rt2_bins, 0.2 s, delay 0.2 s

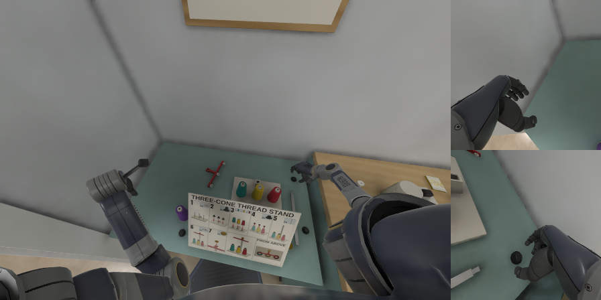R 459 -490 45, 0 0 -100, 97 26 0, 35, tips 15 13 124, 15 81 125, 6 44 74, -10 40 67, -21 39 60. L 421 318 256, 0 0 -100, -76 -64 0, 50, tips 15 -15 124, 21 -79 126, 4 -79 125, -12 -80 122, -27 -82 109. Base. Camera 108 -14 823, 61 -10 -78, -16 -99 0

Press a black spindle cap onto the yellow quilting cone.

0 129 128 122 129 128 127 176 128 131 128 128 124 128 128 128 128 128 128 128 128 128 128 128 128 128 128 128 128 122 128 128 128 128 128 128 128 128 128 128 128 128 128 128 128 128 128 128
